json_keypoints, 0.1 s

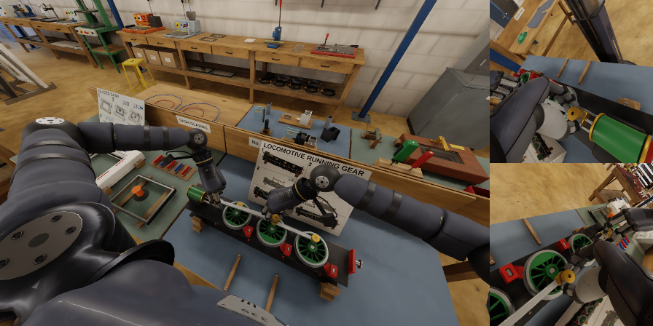R 381 45 181, 1 -1 -100, -49 87 -1, 18, tips 15 31 124, 23 64 125, 6 63 125, -10 41 57, -22 41 51. L 350 286 181, 0 0 -100, 57 82 0, 18, tips 15 -30 124, 24 -63 125, 6 -63 125, -10 -42 57, -22 -41 51. Base. Camera 122 35 720, 60 30 -74, 45 -89 0
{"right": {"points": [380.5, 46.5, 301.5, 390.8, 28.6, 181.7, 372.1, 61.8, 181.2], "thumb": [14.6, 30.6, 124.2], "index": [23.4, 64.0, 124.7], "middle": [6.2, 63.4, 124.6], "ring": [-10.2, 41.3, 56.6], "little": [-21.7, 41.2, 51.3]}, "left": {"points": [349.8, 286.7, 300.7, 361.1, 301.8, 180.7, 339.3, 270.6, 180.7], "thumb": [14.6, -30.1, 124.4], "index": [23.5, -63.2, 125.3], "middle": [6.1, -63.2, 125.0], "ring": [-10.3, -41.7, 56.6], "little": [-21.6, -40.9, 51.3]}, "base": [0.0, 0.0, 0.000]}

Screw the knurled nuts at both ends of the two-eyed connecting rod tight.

{"right": {"points": [380.1, 46.6, 302.0, 381.6, 34.7, 182.0, 378.6, 57.6, 181.9], "thumb": [16.6, 44.1, 120.7], "index": [22.5, 60.3, 123.7], "middle": [6.1, 59.5, 123.3], "ring": [-10.0, 42.5, 55.9], "little": [-21.4, 41.5, 50.9]}, "left": {"points": [349.1, 286.2, 300.6, 359.0, 292.3, 180.6, 339.2, 279.6, 180.6], "thumb": [13.6, -38.6, 122.0], "index": [23.5, -60.7, 124.3], "middle": [6.2, -59.3, 123.5], "ring": [-10.3, -42.6, 56.2], "little": [-21.3, -41.1, 50.9]}}
